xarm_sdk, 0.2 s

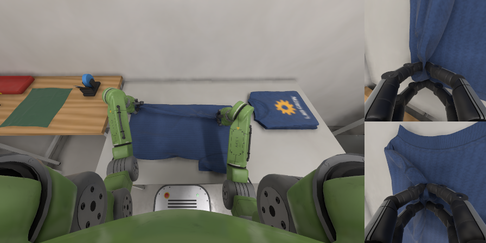R 519 -230 36, 47 1 -88, -88 -2 -47, 0, tips 19 -7 147, 18 9 147, -18 7 147, -18 -9 147. L 601 296 32, 47 1 -89, -88 -2 -47, 0, tips 19 5 147, 18 -9 146, -18 -4 147, -18 6 146. Base. Head 0 58. Camera 102 0 673, 53 0 -85, 0 -100 0
right.set_servo_cartesian([519.0, -230.2, 36.2, -151.8, 0.1, -88.4])
right.set_gripper_position(0)
right.move_thumb(18.7, -6.6, 147.3)
right.move_index(18.4, 9.4, 147.1)
right.move_middle(-18.4, 6.7, 146.5)
right.move_ring(-18.4, -9.1, 146.9)
left.set_servo_cartesian([600.9, 295.9, 32.0, -152.3, -0.2, -88.5])
left.set_gripper_position(0)
left.move_thumb(18.7, 4.6, 146.8)
left.move_index(18.4, -9.2, 146.1)
left.move_middle(-18.4, -4.0, 146.7)
left.move_ring(-18.4, 6.0, 146.3)
base.move(0.0, 0.0, 0.0)
head.move(0.0, 58.0)

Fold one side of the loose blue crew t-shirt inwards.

right.set_servo_cartesian([518.9, -230.3, 36.2, -151.8, 0.1, -88.4])
right.set_gripper_position(184)
right.move_thumb(18.7, -23.7, 146.6)
right.move_index(18.4, 23.4, 146.4)
right.move_middle(-18.4, 23.9, 146.9)
right.move_ring(-18.4, -23.2, 146.2)
left.set_servo_cartesian([601.0, 295.9, 32.0, -152.2, -0.2, -88.5])
left.set_gripper_position(190)
left.move_thumb(18.7, 23.8, 146.2)
left.move_index(18.4, -23.7, 146.5)
left.move_middle(-18.4, -22.6, 146.1)
left.move_ring(-18.4, 22.8, 146.7)
base.move(0.1, 0.1, 0.0)
head.move(-0.1, 58.0)
